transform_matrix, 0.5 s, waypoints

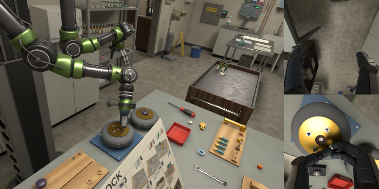R 504 102 76, -1 1 -100, -52 85 2, 0, tips 0 -8 128, 12 10 131, -12 4 129. L 166 550 193, 4 13 -99, -98 17 -1, 126, tips 0 75 145, 12 -74 147, -12 -74 147. Base. Camera 837 -486 648, -35 79 -50, 88 46 12
right matrix: -0.853 -0.522 -0.010 0.504 -0.522 0.853 0.012 0.102 0.002 0.015 -1.000 0.076; gripper: 0.000; thumb: 0.000 -0.008 0.128; index: 0.012 0.010 0.131; middle: -0.012 0.004 0.129
left matrix: -0.169 -0.985 0.036 0.166 -0.976 0.172 0.133 0.550 -0.137 -0.013 -0.991 0.193; gripper: 0.126; thumb: 0.000 0.075 0.145; index: 0.012 -0.074 0.147; middle: -0.012 -0.074 0.147
base: 0.000 0.000 0.000

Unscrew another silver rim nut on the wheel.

right matrix: 0.239 -0.971 -0.004 0.497 -0.971 -0.239 -0.003 0.103 0.002 0.004 -1.000 0.075; thumb: 0.000 -0.003 0.126; index: 0.012 0.002 0.127
left matrix: -0.169 -0.985 0.036 0.167 -0.976 0.172 0.133 0.551 -0.137 -0.013 -0.990 0.193
